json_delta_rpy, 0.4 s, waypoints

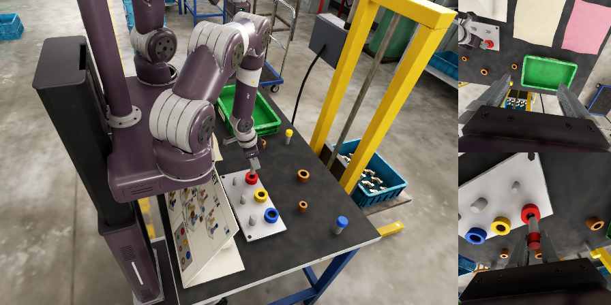R 351 8 910, 32 -3 -95, 20 98 3, 25. L 357 317 1258, 0 0 -100, 0 100 0, 94. Base. Camera -13 -616 1660, 27 66 -70, 94 -33 5

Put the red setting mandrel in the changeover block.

{"right": {"position": {"x": -4.0, "y": 2.5, "z": -3.6}, "rotation": {"roll": -1.4, "pitch": -1.2, "yaw": -0.1}, "grip": 0.00}, "left": {"position": {"x": 1.1, "y": -1.0, "z": 0.0}, "rotation": {"roll": 0.0, "pitch": -0.1, "yaw": 0.0}}, "base": {"forward": -0.2, "left": 0.1, "turn_left": 0.0}}
